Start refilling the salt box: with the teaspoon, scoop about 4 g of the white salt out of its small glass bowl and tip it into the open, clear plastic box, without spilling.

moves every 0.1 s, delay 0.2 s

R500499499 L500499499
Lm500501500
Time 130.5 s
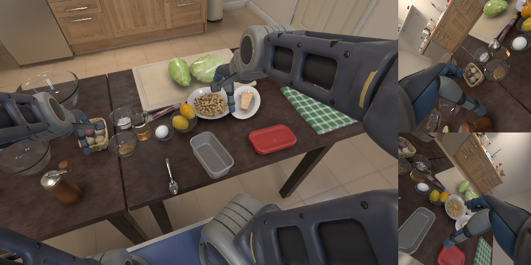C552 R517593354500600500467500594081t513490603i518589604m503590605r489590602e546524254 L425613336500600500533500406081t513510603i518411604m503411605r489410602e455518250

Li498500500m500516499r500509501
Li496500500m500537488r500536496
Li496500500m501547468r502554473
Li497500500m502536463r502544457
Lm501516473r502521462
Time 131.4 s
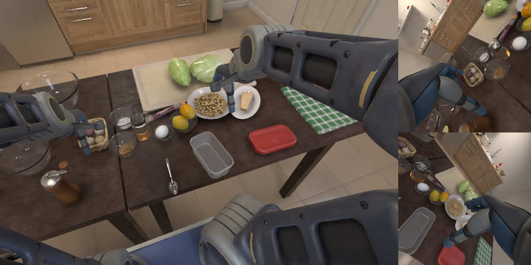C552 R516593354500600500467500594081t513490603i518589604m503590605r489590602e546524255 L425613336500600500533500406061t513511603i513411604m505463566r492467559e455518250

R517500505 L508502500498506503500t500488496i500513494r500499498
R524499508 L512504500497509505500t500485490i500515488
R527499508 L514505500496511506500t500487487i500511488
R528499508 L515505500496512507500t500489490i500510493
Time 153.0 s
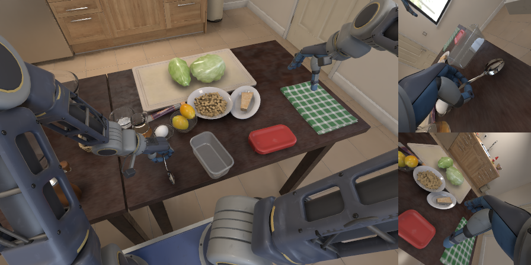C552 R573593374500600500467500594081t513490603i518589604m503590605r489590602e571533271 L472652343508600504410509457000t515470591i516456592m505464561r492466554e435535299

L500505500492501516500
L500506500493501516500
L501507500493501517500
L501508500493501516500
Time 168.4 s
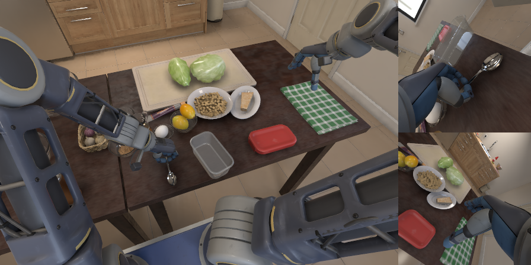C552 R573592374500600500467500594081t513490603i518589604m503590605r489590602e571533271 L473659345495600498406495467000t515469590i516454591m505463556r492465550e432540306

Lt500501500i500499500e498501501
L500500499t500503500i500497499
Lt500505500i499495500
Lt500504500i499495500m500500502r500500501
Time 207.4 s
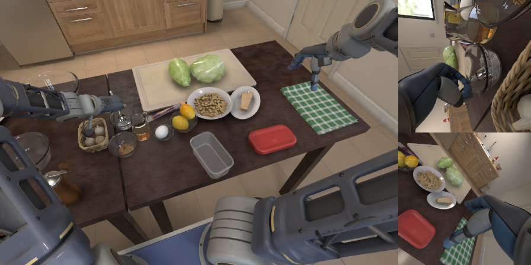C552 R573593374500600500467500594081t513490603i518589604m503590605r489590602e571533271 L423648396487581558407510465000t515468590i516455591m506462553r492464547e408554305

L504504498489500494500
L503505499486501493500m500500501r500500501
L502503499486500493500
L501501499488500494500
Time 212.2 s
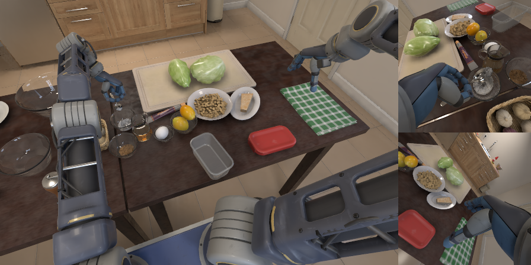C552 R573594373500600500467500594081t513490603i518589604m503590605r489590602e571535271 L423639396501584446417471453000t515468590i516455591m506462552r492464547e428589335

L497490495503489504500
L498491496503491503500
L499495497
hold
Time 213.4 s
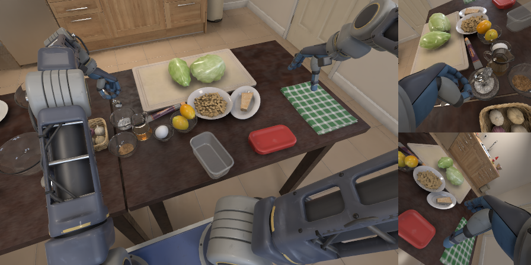C552 R573593374500600500467500594081t513490603i518589604m503590605r489590602e571533271 L422633394504587451428469438000t515468590i516455591m506462552r492464547e432571330

L518493490498503498500
L522492487497504497500
L528492484497504497500
L533494481498503497500
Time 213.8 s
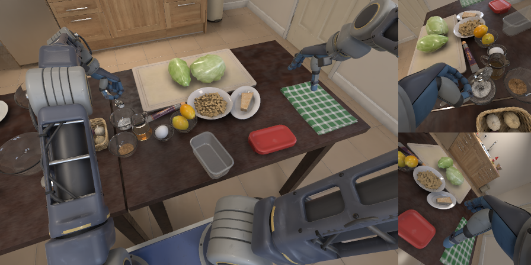C552 R573593374500600500467500594081t513490603i518589604m503590605r489590602e571533271 L427631391505586449425469441000t515468590i516455591m506462552r492464547e436566329

L538496480499502498500
L540498479e520472485
L541499478e519473483
L541499478
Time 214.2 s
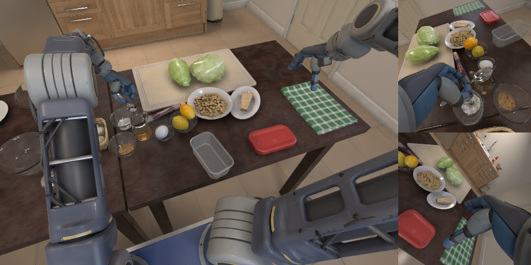C552 R573593374500600500467500594081t513490603i518589604m503590605r489590602e571533271 L442629383506584446422471445000t515468590i516455591m506462552r492464547e444555323

L541500478
L541500479
L541502480500501500500
L542503482501502500500
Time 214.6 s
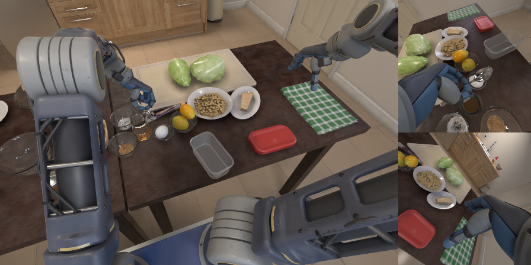C552 R573593374500600500467500594081t513490603i518589604m503590605r489590602e571533271 L460630374506584446422470445000t515468590i516455591m506462552r492464547e453545316

L543506484502504501500
L544509487502506502500
L544511489502506502500
L543511489503506502500
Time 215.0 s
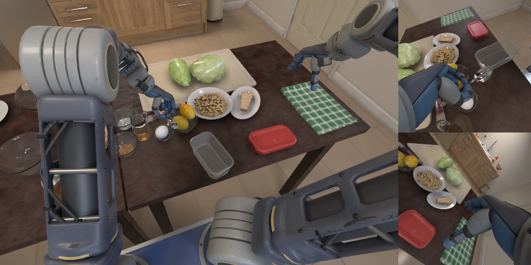C552 R573593374500600500467500594081t513490603i518589604m503590605r489590602e571533271 L478632367503585447420470448000t515468590i516455591m506462552r492464547e462542312

L543510489505507502500
L541510489507507503500
L530507490510505505500i500503499
L518504492514503507500e510488482
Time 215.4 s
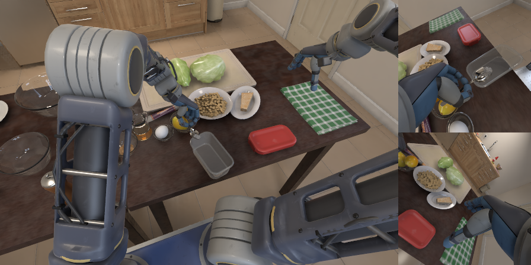C552 R573593374500600500467500594081t513490603i518589604m503590605r489590602e571533271 L497637363495588452416470455000t515468590i516455591m506462552r492464547e471541310

L509501494516501508500e507486480
L504500495517501509500e507486479
L502500495517501509500
L502501495517502508500
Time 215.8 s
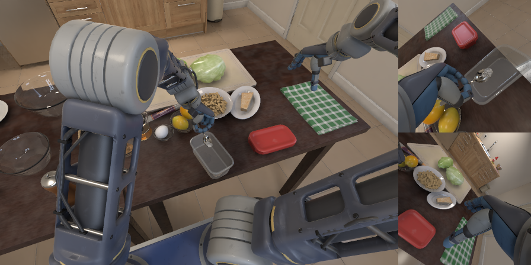C552 R573593374500600500467500594081t513490603i518589604m503590605r489590602e571533271 L503639360483594471417471452000t515468590i516455591m506462552r492464547e475535302

L502501495517502508500e512491480
L503501495517502508500e517493479
L503501495517502508500e516495480
L502501496516502508500e513496484
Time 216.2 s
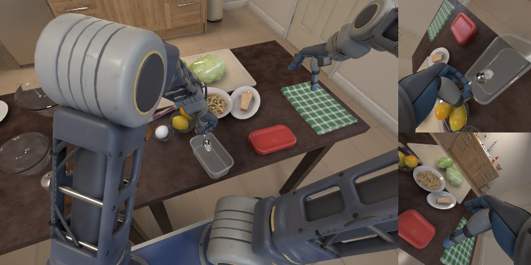C552 R573593374500600500467500594081t513490603i518589604m503590605r489590602e571533271 L504640360471596496419474447000t515468590i516455592m506462552r492464547e480531293

L501499497516502507500e510497487
L501499498515502506500
L500500498514501506500
L500499499514501506500
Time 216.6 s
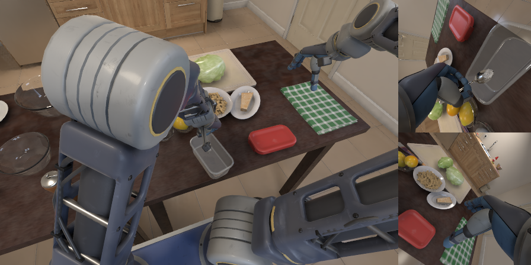C552 R573593374500600500467500594081t513490603i518589604m503590605r489590602e571533271 L505641359461590520420478444000t515468590i516455592m506462552r492464547e484530287

L500498500514502506500e508501495
L499498500514502506500
L500499500513501506500
L500499500511501505500
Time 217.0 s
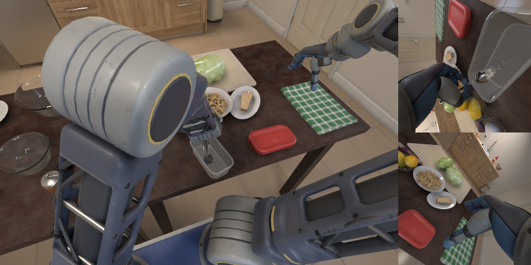C552 R573593374500600500467500594081t513490603i518589604m503590605r489590602e571533271 L504640360455580539421483442000t515468590i516455592m506462552r492464547e486530286

L499499500510501504500
L500499500508500503500
L500499499504500502500
hold
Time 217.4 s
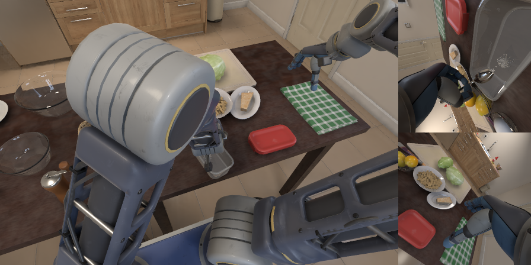C552 R573593374500600500467500594081t513490603i518589604m503590605r489590602e571533271 L504640361450570552421487440000t515468590i516455592m506462552r492464547e490532286

hold
hold
hold
hold
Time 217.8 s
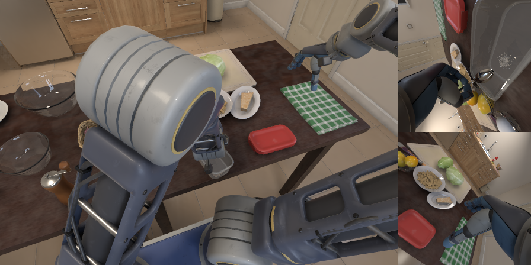C552 R573593374500600500467500594081t513490603i518589604m503590605r489590602e571533271 L504640361449568553421488440000t515468590i516455592m506462552r492464547e490532286

L499499499
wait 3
L499494500498500498500
L498489501494500495500
L496483501490500492500
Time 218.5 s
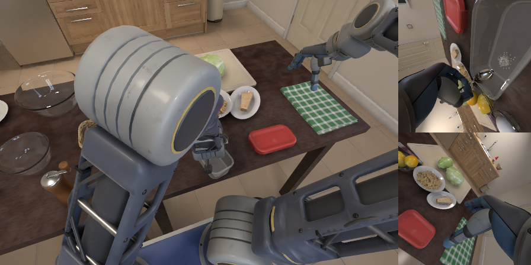C552 R573593374500600500467500594081t513490603i518589604m503590605r489590602e571533271 L504639361449568552421487440000t515468590i516455592m506462552r492464547e489531286

L495480502488500491500
L491478504486500490500
L487480505485500489500
L482481507485499489500
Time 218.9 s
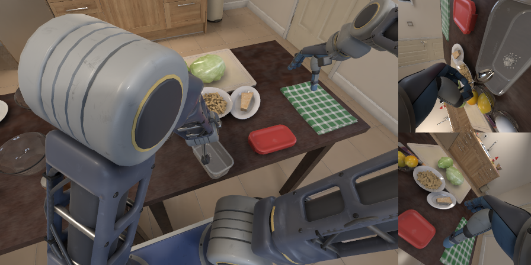C552 R573593374500600500467500594081t513490603i518589604m503590605r489590602e571533271 L502633362458581541420488442000t515468590i516455592m506462552r492464547e478526283

L478483510486499489500
L474485512486500489500e473500510
L469486513485500489500
L466488515485500488500
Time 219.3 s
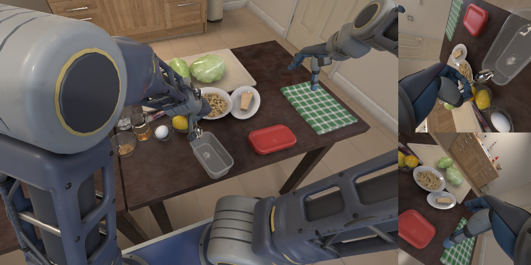C552 R573593374500600500467500594081t513490603i518589604m503590605r489590602e571533271 L495626365472593521418488444000t515468590i516455592m506462552r492464547e465525285

L460489516487500489500
L456490517492500493500
L453493518498500497500
L452496519504500501500
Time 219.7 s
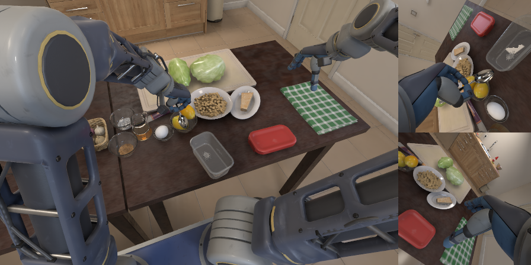C552 R573593374500600500467500594081t513490603i518589604m503590605r489590602e571533271 L479621372487599502416490446000t515468590i516455592m506462552r492464547e457528292

L452498518509500504500
L452499517511500506500
L452499518511500506500
L453500519511500506500
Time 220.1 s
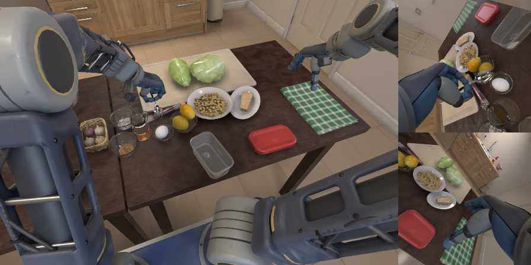C552 R573593374500600500467500594081t513490603i518589604m503590605r489590602e571533271 L459620380485598510417492445000t515468590i516455592m506462552r492464547e451530296

L453504518511500506500
L455511517511500506500e473510509
L457519515511500506500
L462523513509500505500
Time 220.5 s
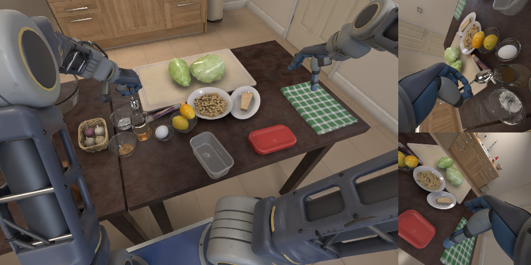C552 R573593374500600500467500594081t513490603i518589604m503590605r489590602e571533271 L438621389476594525417494445000t515468590i516455592m506462552r492464547e442533299

L468523512508500504500
L477518509506500503500
L485512505504500502500
L493505502
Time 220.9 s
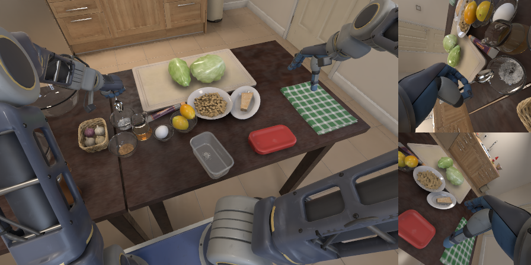C552 R573593374500600500467500594081t513490603i518589604m503590605r489590602e571533271 L423631396470588537417496444000t515468590i516455592m506462552r492464547e430539304

L497501500501500501500
L500499499
hold
hold
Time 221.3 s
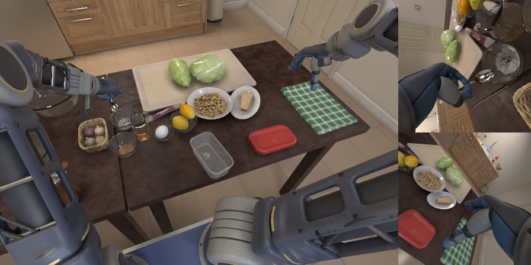C552 R573593374500600500467500594081t513490603i518589604m503590605r489590602e571533271 L420633397469587539417496444000t515468590i516455592m506462552r492464547e428541304

hold
hold
L501499499
hold
L501499499
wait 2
L503505499503501499500
L505511499506503499500
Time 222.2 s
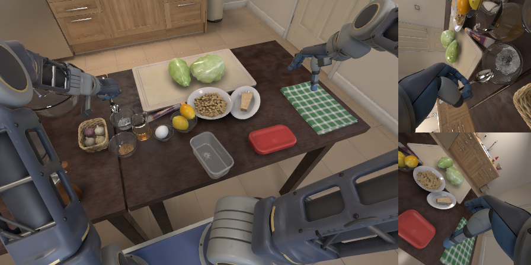C552 R573593374500600500467500594081t513490603i518589604m503590605r489590602e571533271 L420633397469587539417496444000t515468590i516455592m506462552r492464547e428541304

L504516499507503500500
L503518498507502502500
L501518497506502503500
L500517498504502502500e477515500
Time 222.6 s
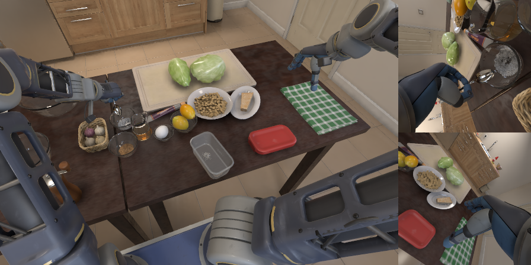C552 R573593374500600500467500594081t513490603i518589604m503590605r489590602e571533271 L422639397471583547416500446000t515468590i516455592m506462552r492464547e418545303

L501513499503501501500e486512502
L502509499501500500500e494508503
L501506500496499498500e496506503
L499504500492498496500e503503506
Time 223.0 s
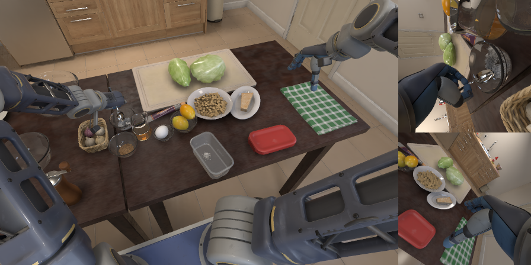C552 R573593374500600500467500594081t513490603i518589604m503590605r489590602e571534271 L422646397469580552415501448000t515468590i516455592m506462552r492464547e412550303

L498503499491497496500e515497510
L499502497491497496500
L500502495491497496500
L501502494492497495500
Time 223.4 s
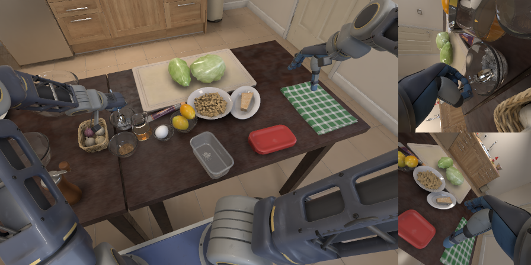C552 R573593374500600500467500594081t513490603i518589604m503590605r489590602e571533271 L422648397472587542416500445000t515468590i516455592m506462552r492464547e417549307

L502501495492497495500
L502502495492497496500
L504502494493497496500
L503501494494497496500
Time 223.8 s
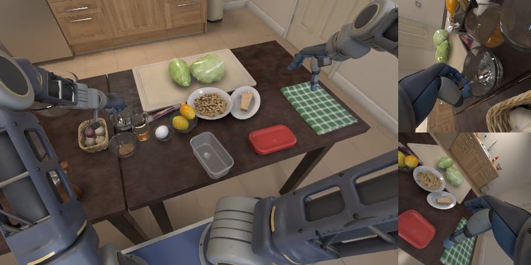C552 R573593374500600500467500594081t513490603i518589604m503590605r489590602e571533271 L423649394477593529419498442000t515468590i516455592m506462552r492464547e424548311

L501500496493498496500
L501499498492498495500
L500499498491497494500
L499499499491496494500
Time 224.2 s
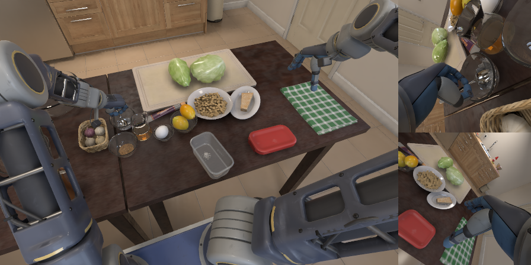C552 R573593374500600500467500594081t513490603i518589604m503590605r489590602e571533271 L424650392482597518421497439000t515468590i516455592m506462552r492464547e428549313

L499499499489496493500
L498498500489496492500
L498496504497499498500
L500494509507502505500
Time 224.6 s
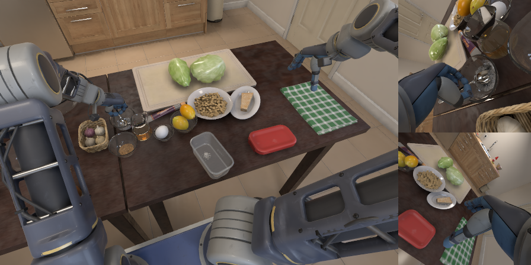C552 R573593374500600500467500594081t513490603i518589604m503590605r489590602e571533271 L424650391491600502424495435000t515468590i516455592m506462552r492464547e431553318

L503493511512504508500
L503495511514505509500
L504497508515505509500e489494489
L503499504516505509500e480495486
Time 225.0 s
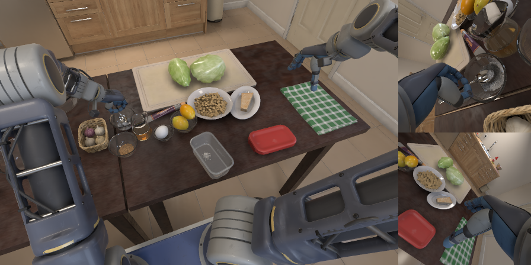C552 R573593374500600500467500594081t513490603i518589604m503590605r489590602e571533271 L424649396485598512422496437000t515468590i516455592m506462552r492464547e430551316

L503500499515505509500e474497484
L504500494512504507500
L503500492505502503500
L501501492499500500500
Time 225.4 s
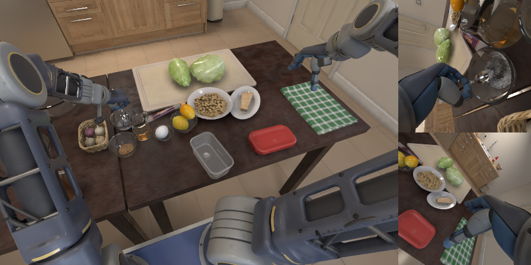C552 R573593374500600500467500594081t513490603i518589604m503590605r489590602e571533271 L425648398474590535418499443000t515468590i516455592m506462552r492464547e420549309

L502501493496499498500
L501502492494498496500
L499503494491497494500
L498504495488496493500
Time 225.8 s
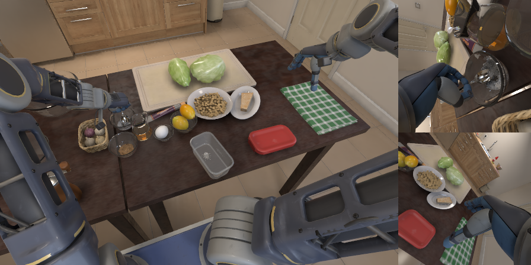C552 R573593374500600500467500594081t513490603i518589604m503590605r489590602e571533271 L426649395475591533418499442000t515468590i516455592m506462552r492464547e422548309

L499502497488496493500
L499500498490497494500
L499500499490497494500
L499500499489496493500
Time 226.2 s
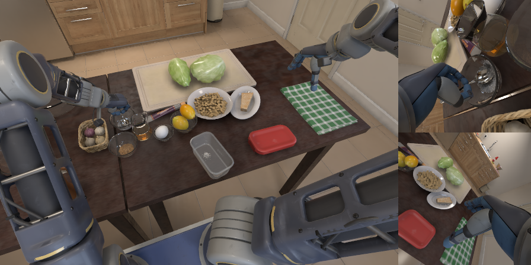C552 R573593374500600500467500594081t513490603i518589604m503590605r489590602e571533271 L425651393483597517421497438000t515468590i516455592m506462552r492464547e429550314

L499500499487495491500
L498499499487495491500
L499499499492497494500
hold
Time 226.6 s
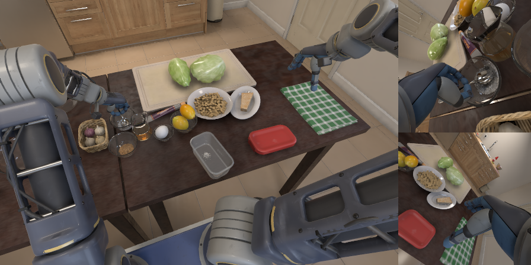C552 R573593374500600500467500594081t513490603i518589604m503590605r489590602e571533271 L425651392494600499425494434000t515468590i516455592m506462552r492464547e431554319

hold
L500499499500500500500
hold
hold
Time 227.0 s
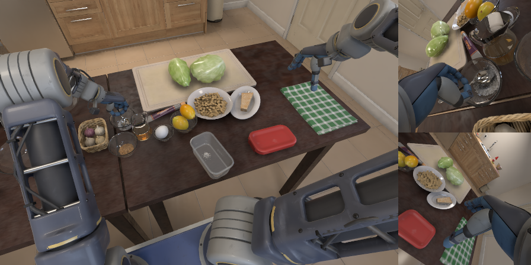C552 R573593374500600500467500594081t513490603i518589604m503590605r489590602e571533271 L425651392497600494426494433000t515468590i516455592m506462552r492464547e431555320

L498497501504501502500
L497494503507503505500
L497493504509503506500
L497494504509503506500
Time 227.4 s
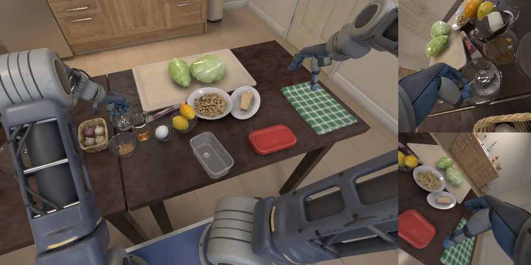C552 R573593374500600500467500594081t513490603i518589604m503590605r489590602e571533271 L424651393495600497425495434000t515468590i516455592m506462552r492464547e431554319

L495495504511504508500
L495496505513505509500e490493489
L497497504514505509500
L500498502515505509500
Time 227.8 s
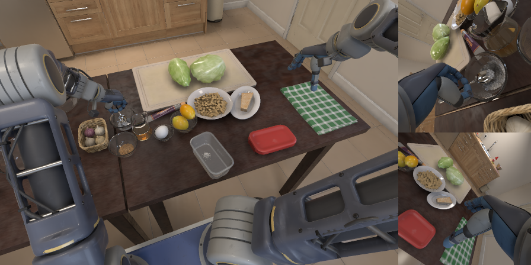C552 R573593374500600500467500594081t513490603i518589604m503590605r489590602e571533271 L423649395485598513422496438000t515468590i516455592m506462552r492464547e429551315

L503500499514505508500
L503501496511503506500
L503501494
L503501493499500499500
